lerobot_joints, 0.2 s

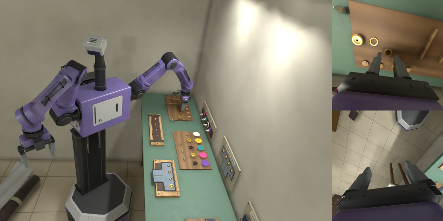R joints 165 -15 -54 101 51 -99 -25, 360 -465 336, 0 0 -100, 0 100 0, 94. L joints 157 33 -75 105 36 -47 -32, 156 663 51, 0 0 -100, -79 62 0, 35. Torso joints 736. Base. Camera 1165 -666 1099, -55 63 -55, 69 72 12
{"right_j1.pos": 165.0, "right_j2.pos": -14.8, "right_j3.pos": -53.9, "right_j4.pos": 101.4, "right_j5.pos": 51.2, "right_j6.pos": -98.6, "right_j7.pos": -25.4, "right_grip.pos": 100, "left_j1.pos": 156.7, "left_j2.pos": 32.8, "left_j3.pos": -75.4, "left_j4.pos": 105.3, "left_j5.pos": 35.7, "left_j6.pos": -47.0, "left_j7.pos": -31.5, "left_grip.pos": 38, "t1.pos": 736.0, "forward.pos": 0.0, "left.pos": 0.0, "turn_left.pos": 0.0}

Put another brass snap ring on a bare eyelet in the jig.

{"right_j1.pos": 165.0, "right_j2.pos": -14.9, "right_j3.pos": -53.9, "right_j4.pos": 101.4, "right_j5.pos": 51.2, "right_j6.pos": -98.6, "right_j7.pos": -25.3, "right_grip.pos": 100, "left_j1.pos": 156.5, "left_j2.pos": 34.1, "left_j3.pos": -75.1, "left_j4.pos": 105.1, "left_j5.pos": 35.5, "left_j6.pos": -45.7, "left_j7.pos": -32.3, "left_grip.pos": 38, "t1.pos": 735.9, "forward.pos": 0.1, "left.pos": 0.0, "turn_left.pos": 0.0}
